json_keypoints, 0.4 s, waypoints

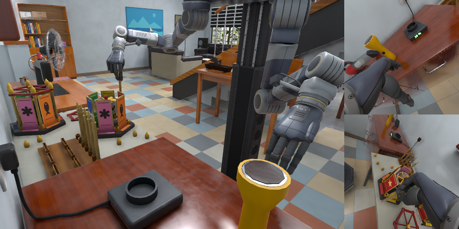R 371 -436 962, 3 2 -100, 64 76 3, 0, tips 15 44 124, 24 52 125, 6 51 125, -10 41 60, -22 41 54. L 350 379 894, 0 0 -100, -100 0 0, 96, tips 15 12 123, 21 -106 124, 4 -106 125, -13 -107 122, -28 -104 102. Base. Camera 829 547 1181, -59 -72 -37, -78 63 1
{"right": {"points": [368.2, -438.2, 1081.6, 364.8, -443.3, 961.4, 377.7, -428.0, 962.0], "thumb": [15.3, 43.6, 123.9], "index": [24.3, 52.2, 125.0], "middle": [6.0, 51.0, 125.0], "ring": [-9.6, 41.3, 59.9], "little": [-21.5, 40.5, 54.2]}, "left": {"points": [350.8, 378.4, 1013.9, 292.5, 378.6, 894.1, 408.5, 378.6, 893.8], "thumb": [15.1, 12.0, 123.1], "index": [21.1, -105.7, 124.2], "middle": [4.0, -106.2, 125.3], "ring": [-12.5, -106.9, 121.5], "little": [-28.1, -104.4, 102.2]}, "base": [0.0, 0.0, 0.000]}

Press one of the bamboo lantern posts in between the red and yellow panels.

{"right": {"points": [361.7, -433.5, 1080.3, 358.1, -437.9, 960.0, 371.2, -422.1, 960.8], "thumb": [15.2, 46.8, 122.7], "index": [23.4, 49.6, 124.0], "middle": [5.9, 49.0, 123.8], "ring": [-9.8, 41.7, 60.4], "little": [-21.3, 40.6, 54.1]}, "left": {"points": [350.8, 378.4, 1013.9, 292.4, 378.4, 894.1, 408.4, 378.4, 893.8]}, "base": [0.0, -0.2, 0.000]}
